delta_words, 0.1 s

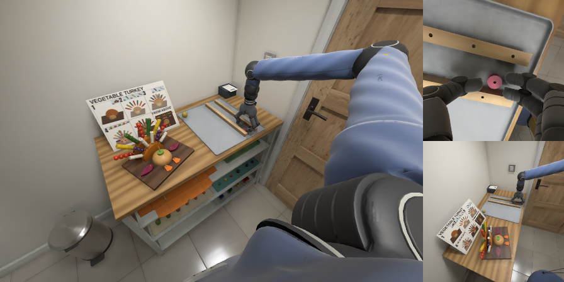R 215 638 788, 1 100 -1, 71 -1 -70, 35, tips 0 -30 159, 15 28 160, -15 28 160. Base. Camera 666, 0 69 72, 100 0 0

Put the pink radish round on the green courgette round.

R left 1 down 6 tipaway 0 close 1t500500500i500500500m500500500
